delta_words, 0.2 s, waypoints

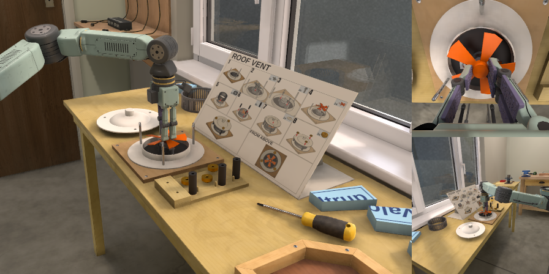R -114 490 1152, 1 100 1, 51 1 -86, 28. Base. Camera 568, 0 40 92, 100 -1 0

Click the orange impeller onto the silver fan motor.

R down 6 tipnear 1 close 13 B500500500
